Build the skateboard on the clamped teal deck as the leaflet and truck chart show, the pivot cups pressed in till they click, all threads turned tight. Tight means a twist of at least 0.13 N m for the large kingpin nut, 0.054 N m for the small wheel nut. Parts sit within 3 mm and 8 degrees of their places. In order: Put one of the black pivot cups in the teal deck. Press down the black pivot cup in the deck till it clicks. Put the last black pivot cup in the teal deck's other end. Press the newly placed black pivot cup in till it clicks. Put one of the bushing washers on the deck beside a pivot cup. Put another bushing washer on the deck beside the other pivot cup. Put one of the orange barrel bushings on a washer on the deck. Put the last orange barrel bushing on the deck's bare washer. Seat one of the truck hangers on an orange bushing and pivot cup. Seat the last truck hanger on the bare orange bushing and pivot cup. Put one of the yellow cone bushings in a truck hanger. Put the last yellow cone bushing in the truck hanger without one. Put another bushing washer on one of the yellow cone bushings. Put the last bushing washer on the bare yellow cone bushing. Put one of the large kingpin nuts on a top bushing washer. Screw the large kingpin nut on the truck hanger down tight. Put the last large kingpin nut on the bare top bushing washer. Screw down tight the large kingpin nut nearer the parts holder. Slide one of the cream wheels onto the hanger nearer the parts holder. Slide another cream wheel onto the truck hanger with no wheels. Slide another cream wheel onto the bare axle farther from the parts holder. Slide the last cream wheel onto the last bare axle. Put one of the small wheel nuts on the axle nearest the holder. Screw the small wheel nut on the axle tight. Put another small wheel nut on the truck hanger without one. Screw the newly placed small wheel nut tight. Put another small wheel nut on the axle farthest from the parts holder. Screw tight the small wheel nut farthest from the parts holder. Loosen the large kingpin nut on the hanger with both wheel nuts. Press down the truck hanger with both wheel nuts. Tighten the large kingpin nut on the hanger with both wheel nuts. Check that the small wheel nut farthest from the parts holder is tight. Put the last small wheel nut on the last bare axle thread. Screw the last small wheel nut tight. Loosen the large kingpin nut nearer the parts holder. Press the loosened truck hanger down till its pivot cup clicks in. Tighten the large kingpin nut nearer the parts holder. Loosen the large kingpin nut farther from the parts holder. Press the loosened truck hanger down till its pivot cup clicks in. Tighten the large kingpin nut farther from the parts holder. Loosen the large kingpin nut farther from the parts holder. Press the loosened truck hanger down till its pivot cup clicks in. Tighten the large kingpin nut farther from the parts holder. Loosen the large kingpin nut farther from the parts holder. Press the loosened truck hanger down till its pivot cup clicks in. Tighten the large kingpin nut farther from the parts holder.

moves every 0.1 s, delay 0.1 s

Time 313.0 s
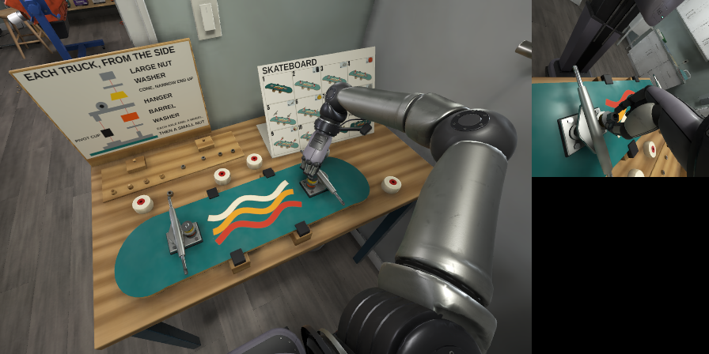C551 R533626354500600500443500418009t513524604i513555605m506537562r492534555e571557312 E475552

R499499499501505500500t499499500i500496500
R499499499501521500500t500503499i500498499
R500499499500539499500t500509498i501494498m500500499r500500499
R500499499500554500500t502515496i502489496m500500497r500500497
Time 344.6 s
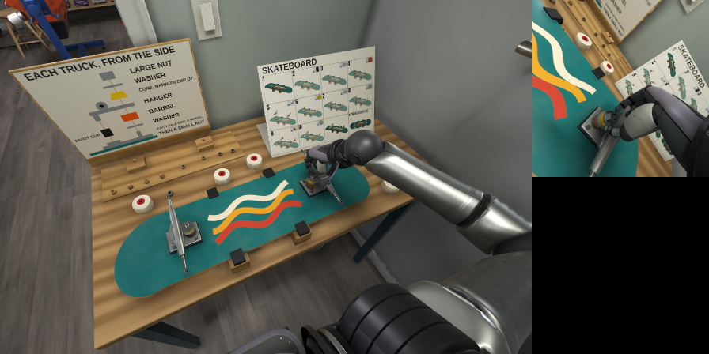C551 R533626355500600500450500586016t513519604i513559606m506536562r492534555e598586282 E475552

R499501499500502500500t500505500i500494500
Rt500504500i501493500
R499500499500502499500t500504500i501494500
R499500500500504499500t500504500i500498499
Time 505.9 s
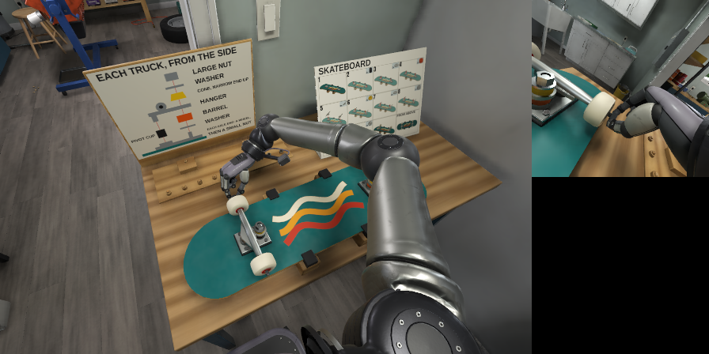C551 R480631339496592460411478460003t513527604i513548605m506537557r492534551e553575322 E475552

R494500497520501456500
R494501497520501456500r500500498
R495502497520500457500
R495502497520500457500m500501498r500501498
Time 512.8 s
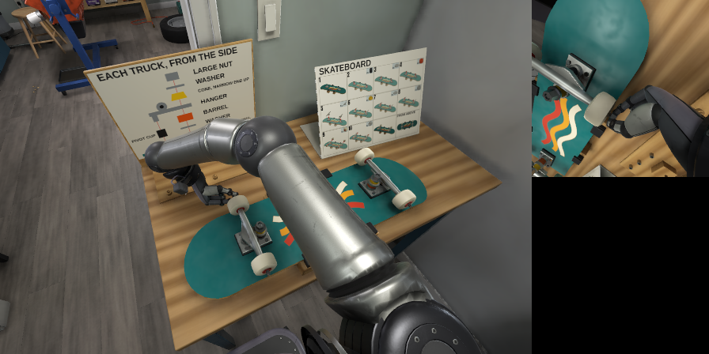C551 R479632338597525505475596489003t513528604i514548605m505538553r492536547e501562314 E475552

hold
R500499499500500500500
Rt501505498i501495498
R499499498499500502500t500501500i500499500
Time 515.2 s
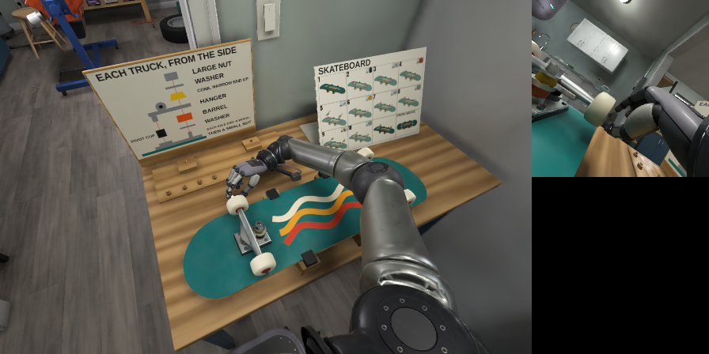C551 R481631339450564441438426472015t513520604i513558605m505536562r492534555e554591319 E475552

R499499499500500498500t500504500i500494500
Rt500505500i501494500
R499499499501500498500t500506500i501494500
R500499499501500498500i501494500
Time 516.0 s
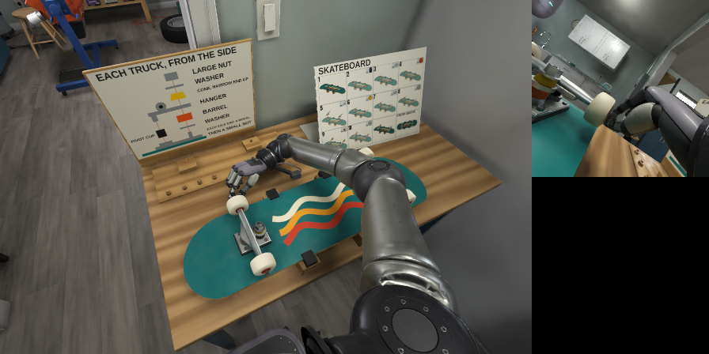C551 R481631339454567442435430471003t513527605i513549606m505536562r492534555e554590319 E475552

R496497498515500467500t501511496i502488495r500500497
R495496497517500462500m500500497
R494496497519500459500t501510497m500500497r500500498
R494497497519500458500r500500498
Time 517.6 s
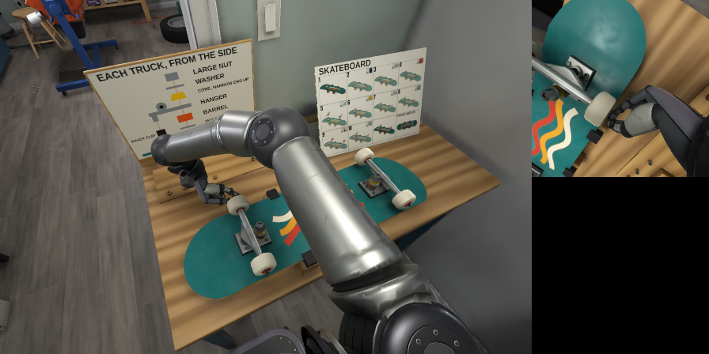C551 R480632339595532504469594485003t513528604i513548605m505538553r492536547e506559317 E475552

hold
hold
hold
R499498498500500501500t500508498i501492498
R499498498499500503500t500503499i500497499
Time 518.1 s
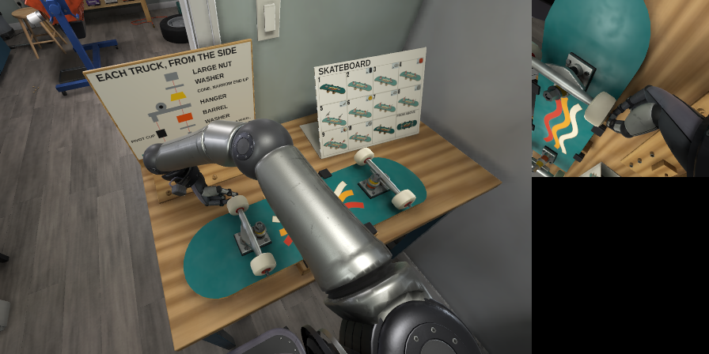C551 R479632338597524506476597489003t513527604i513548605m505538553r492536547e500562314 E475552

R499497498497500507500t500499500i500501500
R499497499494500514500t500497500i500502499
R501495500487500530500t501496500i500503500e548484518
R503493500480500546500t501496500i500504500e577485524
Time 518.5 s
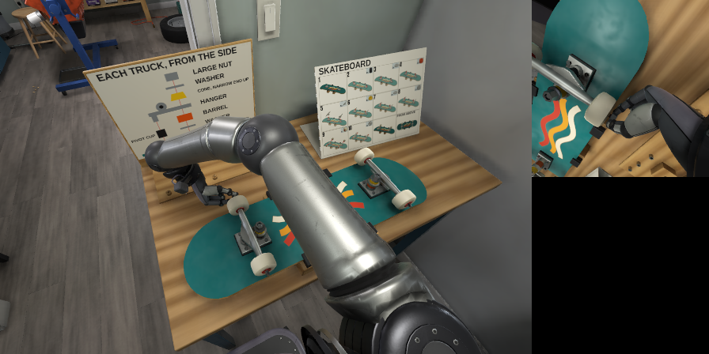C551 R479632338595531505470594486006t512526604i513550605m505538553r492536547e503560315 E475552

R506492501475500558500t500495500i499507500m500498503r500499504e598497524
R508491502473500563500m500498504r500498505
R508492503472500565500t500498500m500500505r500498505
R508494503472501565500m500500503r500499505
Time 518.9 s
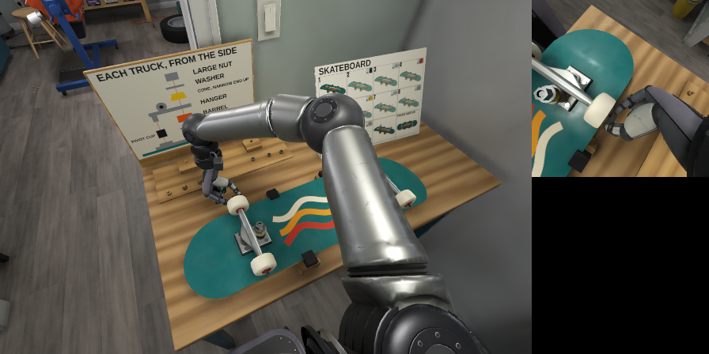C551 R479632338563577490425557466013t513521604i513556605m505536555r492534550e530558322 E475552

R509497504472501565500m500500502
R510500505472501565500m500500502
R510502505472501565500
R509504505473502562500m500500502e503567489
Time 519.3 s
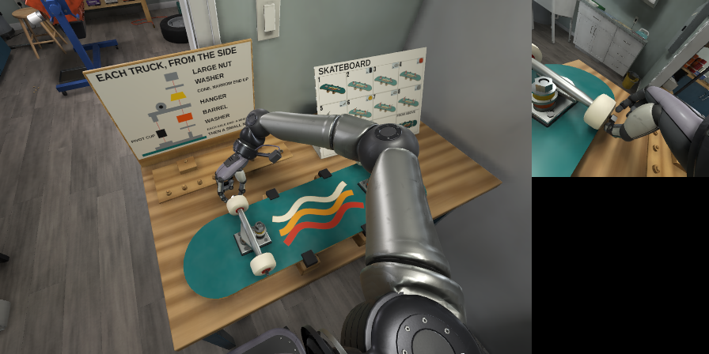C551 R479631338498592461411480459014t513520604i512558605m506536558r492533555e553574322 E475552

R506504503481502545500m500500502
R503504501489502526500
Rm500500502
hold
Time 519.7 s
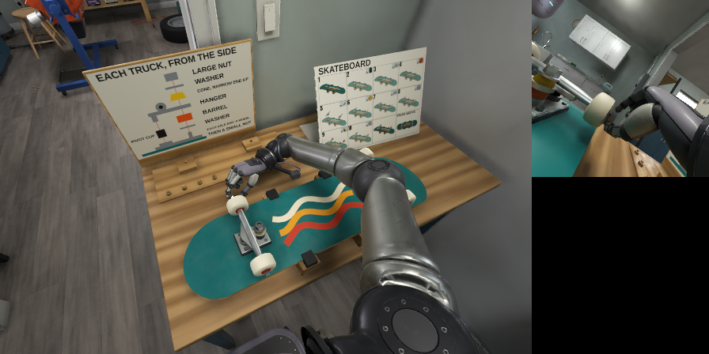C551 R480631339452565441437428472015t513520604i512558605m506536560r492533555e553591319 E475552

hold
R500499499m500501501
Rt499505500i500496500
R500499499501500499500
R500499499501499498500t500505500
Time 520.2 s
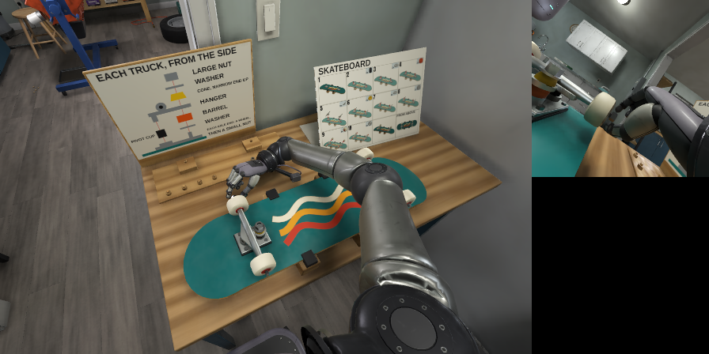C551 R480631339450563440439426473014t513521604i512558605m506536562r492533555e553592319 E475552

Rt500504500i500496500
R499499499501500498500t500504500i500496500
R499499499501500498500t500504500i500496500
R499499499501500497500t500502500i500496500
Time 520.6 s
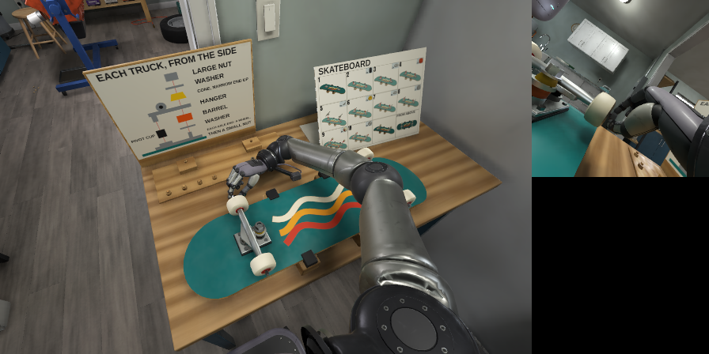C551 R481631339451564441438427472006t513526605i513553605m506537562r492533555e553591319 E475552

Rt500499500i500496500
R498498498504500492500t500501500i500498500
R498498498508500482500t501506498i501496498
R497497497513500472500t501511497i501493497m500500497r500501498
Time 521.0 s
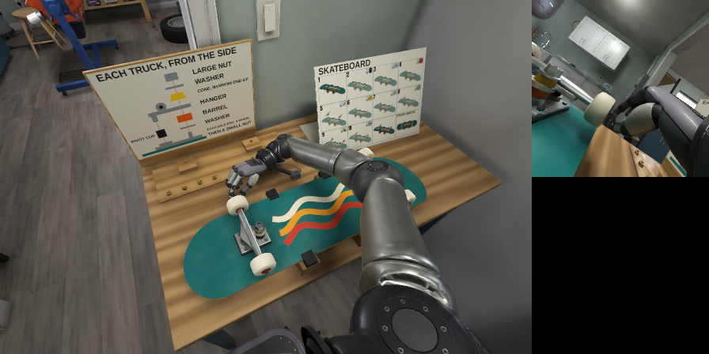C551 R480631339454567442435430471005t512526605i513550606m506537562r492533555e554590319 E475552

R496496497516500464500t501514496i502490496r500500497
R494496496518500460500t501512496
R494497496519501458500m500500497r500500498
R493497496519501458500r500500498e480459506
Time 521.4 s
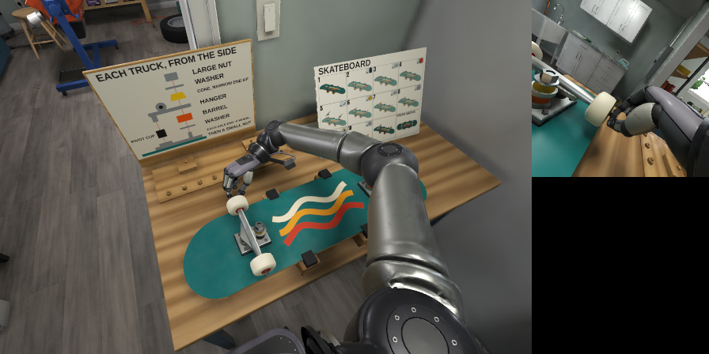C551 R480631339483587454415463462002t512529604i513550605m506537560r492534552e555579321 E475552

R493498496520500458500m500500497r500500498e470462506
R493499496519500457500m500500497r500500498
R493500496519500457500
R494501496519500457500m500500498r500500498
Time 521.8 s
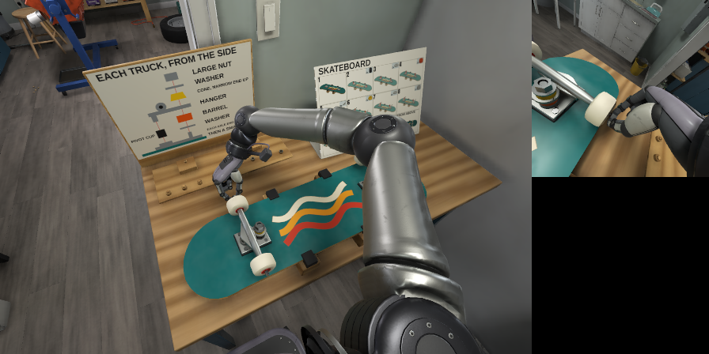C551 R480631338527593474410515459002t512529604i514550605m506537556r492534550e546566323 E475552

R494502496520500457500t502511497m500500498r500501498
R494503497520500457500e432486491
R495504497519500457500
R496505497519500457500m500501499r500501499
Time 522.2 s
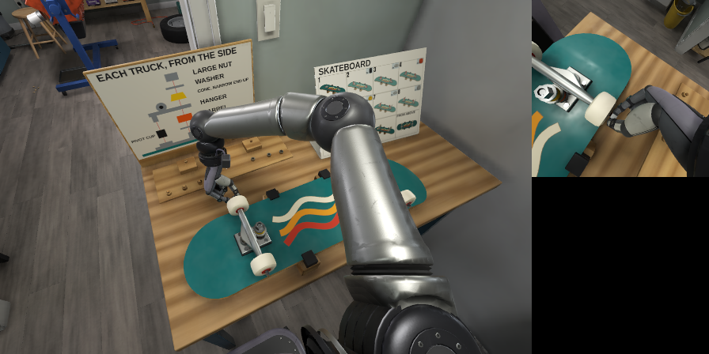C551 R480632338569572493430564469002t513529604i514550605m506537554r492535548e526557322 E475552

R497506497519500457500
R497504497516499465500
R498502497510499478500
R499501498
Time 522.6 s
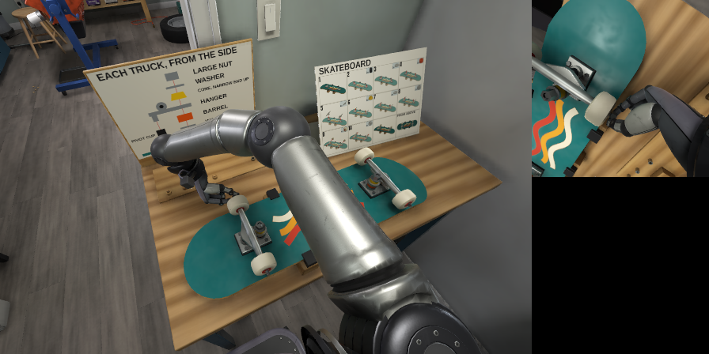C551 R480632338594532504468594486003t513528605i514549605m506538553r492536547e504560315 E475552

hold
hold
hold
R499499498499500501500t501509497i501493498
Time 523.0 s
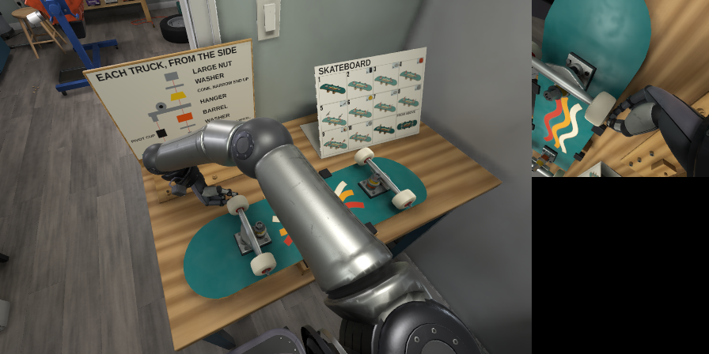C551 R479632338597524506477597490003t513528605i514549605m506538553r492536547e500562313 E475552

R499499498498500503500t500503499i500498499
R499498498497500508500t500499500i500501500
R499497499494500514500t500498500i500502500
R502495500487500530500t501497500i500504500e550484519
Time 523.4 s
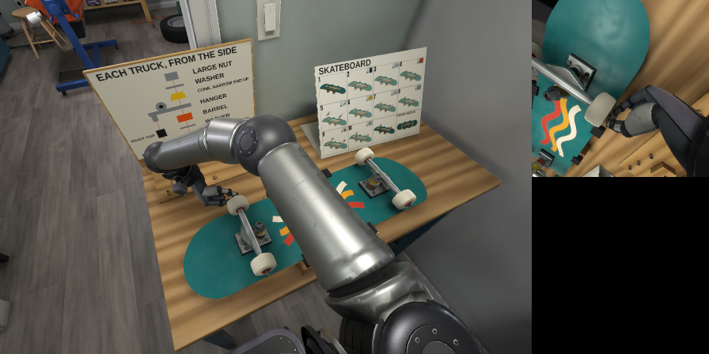C551 R479632338596529506472595487005t512526605i514550605m506538553r492536547e501561314 E475552

R504493500479500547500t501496500i500505500e579486525
R506491501474501560500t500494499i499506500m500498503r500499504e601496524
R507491502472501565500m500500505e605516516
R508492503471501567500m500500505r500500505e598536507
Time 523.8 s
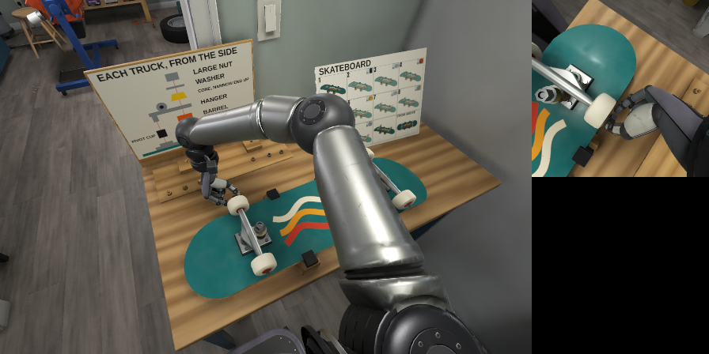C551 R479632338569572493430564468013t513521604i513556605m506537554r492535549e522557321 E475552

R509494504471500567500t500499500i500502500m499500505r500499505e584550498
R510497505471501567500t500501500m499500502e564558492
R511500506471501567500m500500502r500499503e541564489
R510503506471502567500m500500502e519568488
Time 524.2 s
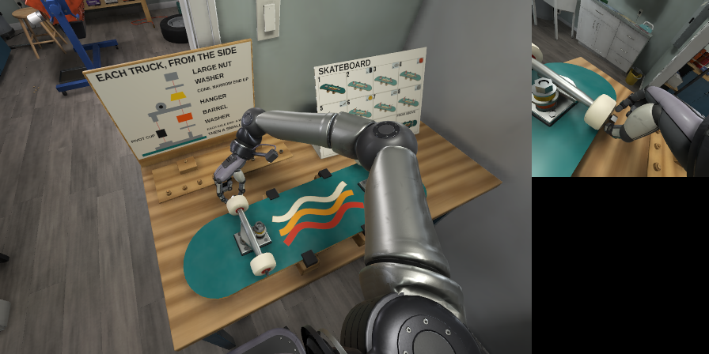C551 R479631338503593463410486458015t513520604i513558605m505537559r492534554e550570322 E475552

R509505505473502564500m500500502
R506505503481502547500
R503503501m500500501
R501501499496501510500
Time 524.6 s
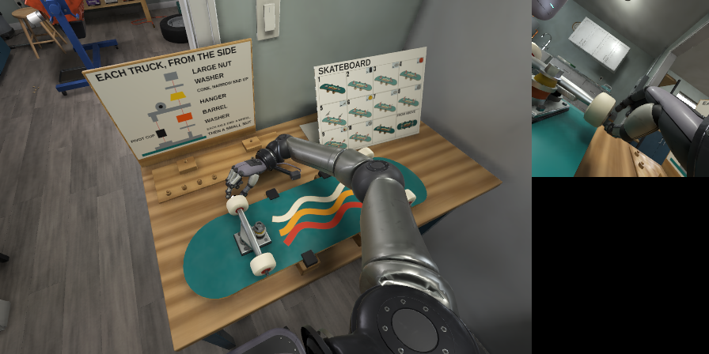C551 R480631339450563440440425472015t513521604i513559605m505537561r492534555e553590319 E475552

Rm500500501
hold
hold
Rt500503500i500497500
R500499499500500499500
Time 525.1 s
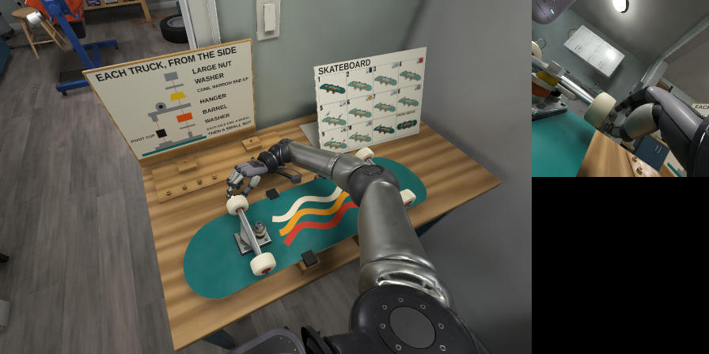C551 R481631339447559439443422474015t513521604i513559605m505537562r492534555e552593318 E475552

R500499499501500498500i500497500
Rt500503500i500497500
R499499499501500498500i500497500
R499499499501500498500t500503500i500497500
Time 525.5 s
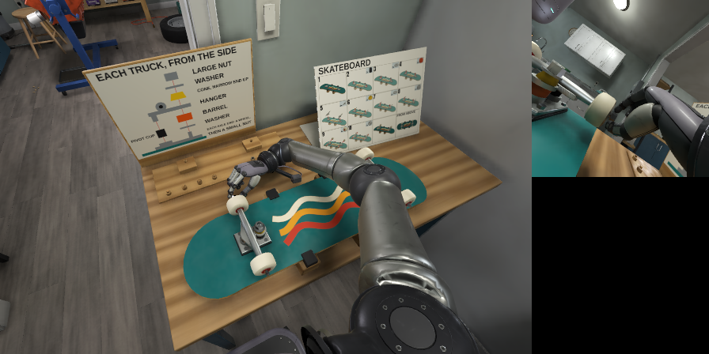C551 R481631339448560440442423474010t513524604i513555605m505537562r492534555e553593319 E475552

R499499499501500498500i500497500
R499499499502500496500t500503500i500497500
R498498499506500487500i500496500
R497497498510500476500t500503500i500496500
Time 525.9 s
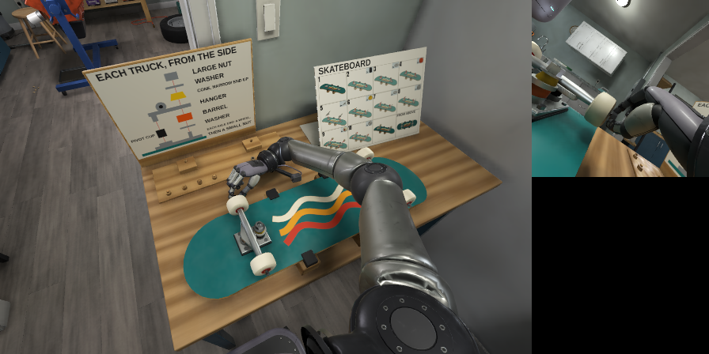C551 R481631339450563441439425473005t513527604i513552605m505537562r492534555e553592319 E475552

R496496497515500466500t500499500i500501500
R495496496518500460500t500503499i500497499
R494497496519500457500t500508498i501493497m500500497r500500498
R494497496519500456500t501511497i502489497e487458506
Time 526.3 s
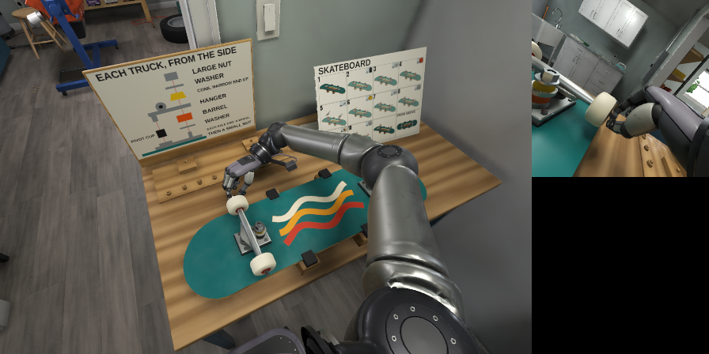C551 R480631338479585453417459463005t513527604i513551605m505537562r492534555e556582320 E475552

R494498497520500456500r500500497
R493498497520500456500i502490497m500500497
R493499497520500457500r500500498
R494500497520500457500t501508498i501492497m500500497r500500498
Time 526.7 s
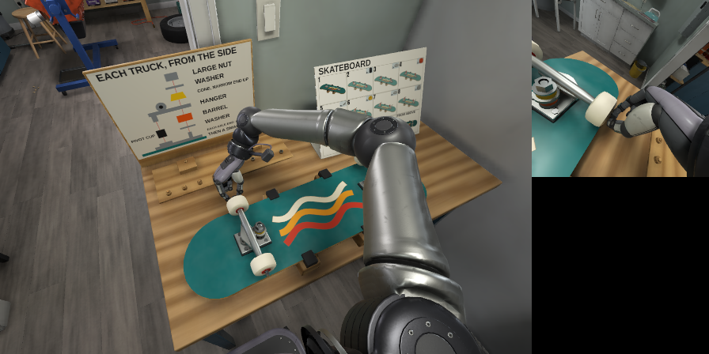C551 R480632338525593473410512459003t513528604i514550605m505537558r492534552e549568322 E475552

R494501497520500456500t501507498i500493498r500500498e439472498
R494502497520500456500t501509497i500492497m500500498r500500498e433480494
R494502497520500456500i501491497m500500498r500500498e430489489
R494503497520500457500t502510497m500500498r500500498e427499485
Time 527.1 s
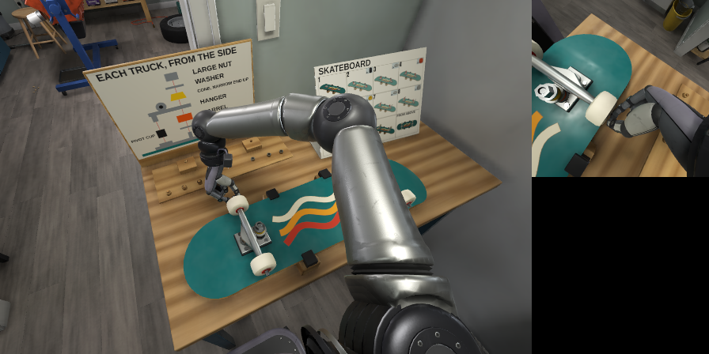C551 R480632338568573492429562467002t513528604i513549605m505537556r492534550e530558322 E475552

R495504497520500456500i502490497m500500498r500501498e427510480
R495505497519500459500t501510497m500500498
R496503497514500470500m500501498
hold
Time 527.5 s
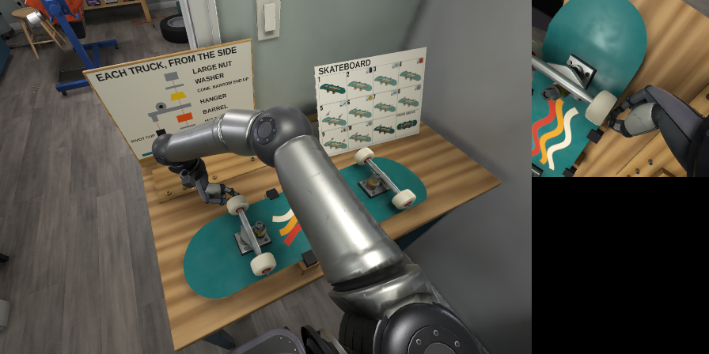C551 R480632339594533505468594486002t513529604i514549605m505537554r492535548e507559317 E475552

Rr499501499
hold
hold
R497499497498500501500t501507498i501492497
R496499497497500503500t500502499i500497499
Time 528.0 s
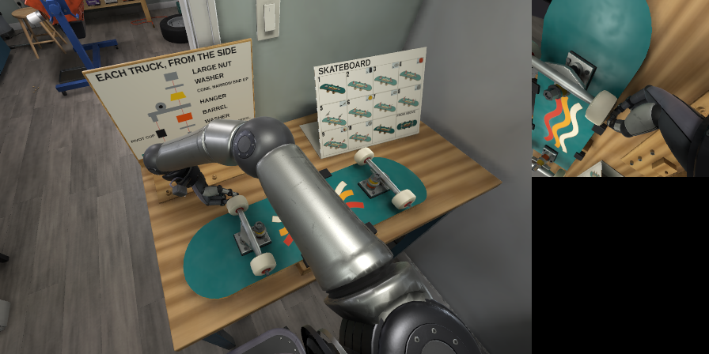C551 R480632338597524506477597491002t513529604i514549605m505538553r491536547e500562314 E475552

R496498497496500508500t500499500i500501500
R497497497493500514500t500498500i500502500
R499495498487500528500t500497500i500503500
R502494499481500542500t500497500i500503500e569486523
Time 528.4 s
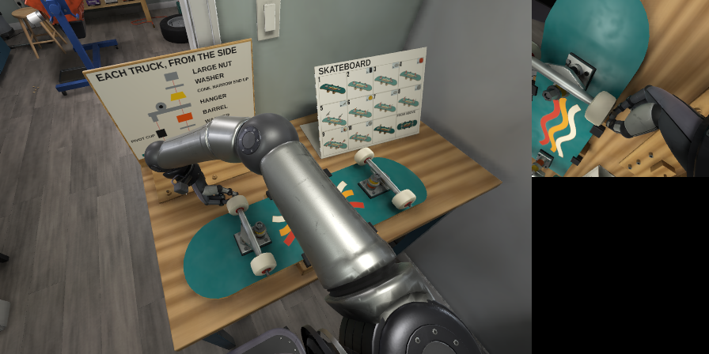C551 R479632338595531506470595487006t513527604i514552606m505538553r491536547e503560315 E475552

R505493500477500552500t500494500i499506500m500498503r501499504
R507493501475500556500m500498506
R507493502475500558500t500497500m500499507r500499504
R507494503475500558500m500500506r500499505
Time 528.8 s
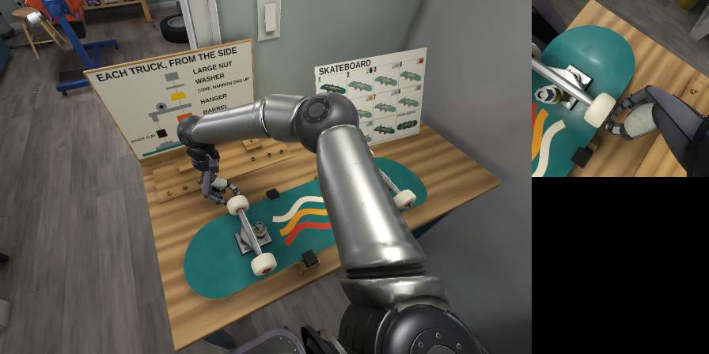C551 R479632338568573493429563468013t513521604i513557606m505537555r492535550e527557322 E475552

R507496503475501558500m500500502
R508498504476501555500m500500502
R507499503483501540500m500500502r500500502
R504500502
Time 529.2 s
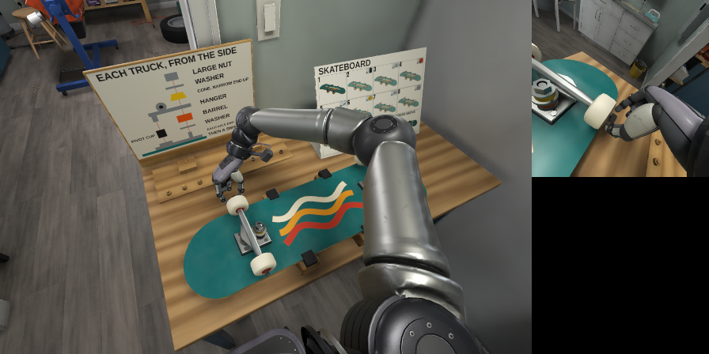C551 R479631338511594467409497458015t513520604i513558606m505536560r492534554e550569322 E475552

hold
hold
hold
hold
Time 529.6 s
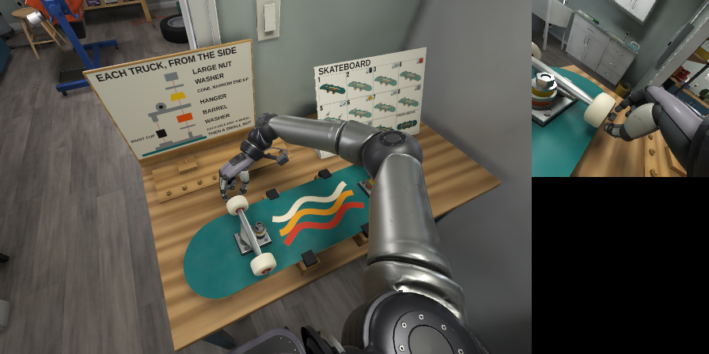C551 R480631339493591460411476460015t513520604i513558606m506536562r492534556e554574321 E475552

Rt500505500i500494500
R500500499500500499500
R500500498500500498500i500494500
R500500498501500498500t500504500i501493500e502502499
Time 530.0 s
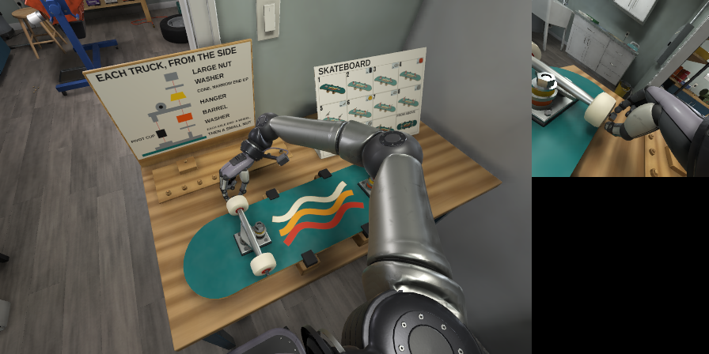C551 R480631339493591460411476460010t513523604i513554606m506536562r492534556e554574321 E475552

R499499498501500498500t500504500i501494500
R499499499501500498500i501493500
R499499499501500498500t499500500i500497499
R499499499502500496500t500504499i501493498r500500499
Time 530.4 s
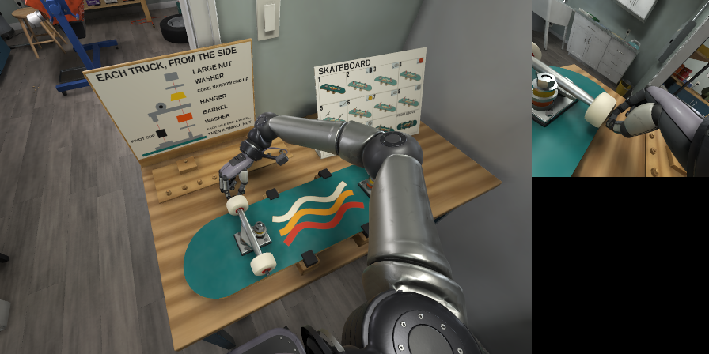C551 R480631338496592461411478460004t513527605i513550606m506536562r492534556e554575321 E475552

R498500498505500488500t501509497i502489495m500500498r500500498
R497500498510500478500t501512496i502487495m500500497
R496500498514500468500r500500497
R495500497517500462500t501510497m500500497
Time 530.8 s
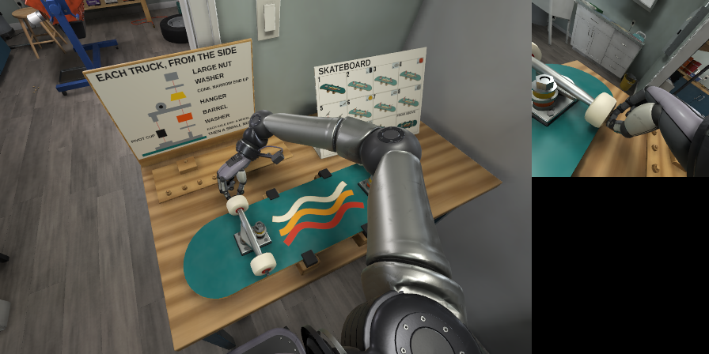C551 R480631338506593465409491459002t513528604i514548606m506536561r492534554e552571322 E475552

R495500497518500460500m500500497r500500498
R495501497519500459500r500500498e448471500
R495502497519500459500m500500497r500500498
R495503497519500459500
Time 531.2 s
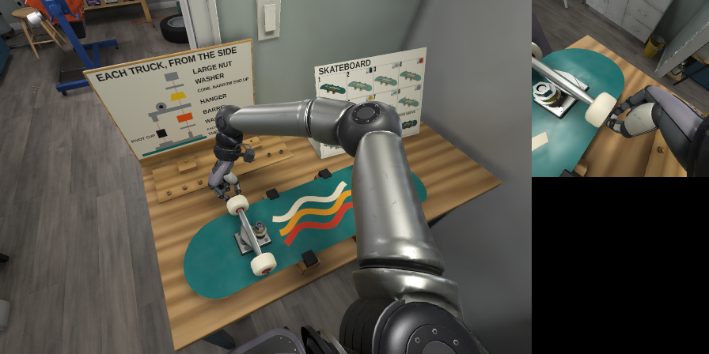C551 R480631338547587483416538462002t513528604i513548606m506537557r492534551e539560323 E475552

R495503498519500459500m500500497r500500498
R496504498519500459500
R497505498519500459500
R498505498517500461500m500501499r500501498e438521479
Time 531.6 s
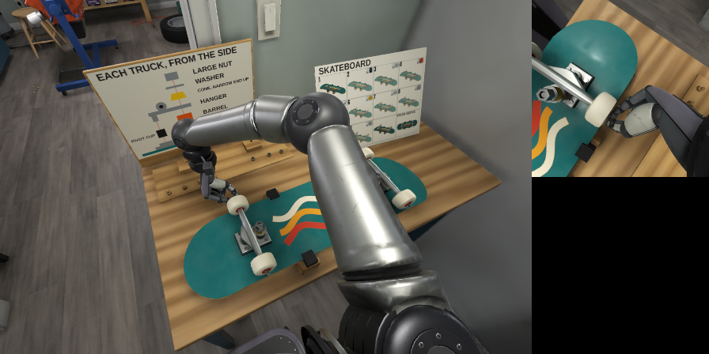C551 R480632338582557499444579475002t513528604i513548606m506537554r492534549e517556320 E475552

R498503498512500473500e458520485
R499501499507499485500
hold
R500499499m500500499r500501499
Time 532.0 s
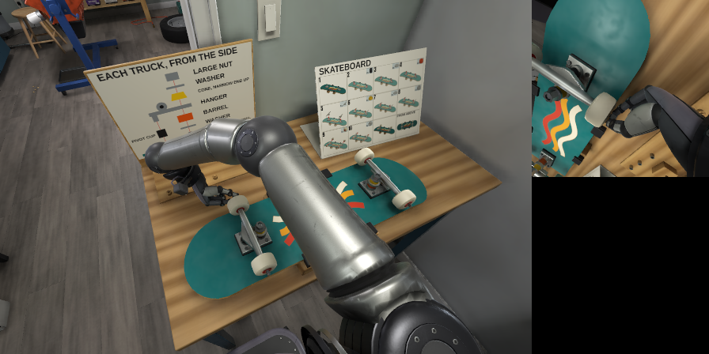C551 R480632338597525505475596489003t513527604i513548606m506538553r492535547e501562314 E475552

R500499499500500500500
hold
hold
hold
hold
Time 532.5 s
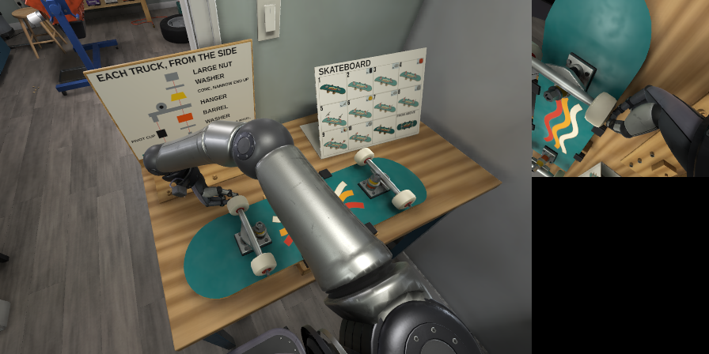C551 R479632338597524506477597489003t513527604i513548606m506538552r492536546e500562314 E475552

hold
R500498499500500501500t500505498i501494498
R499497499499500503500t500501500i500499500
R499496499497500507500t500498500i500501500
R500496499494500514500t500497500i500502499
R502495500487500530500t500496500i500503499
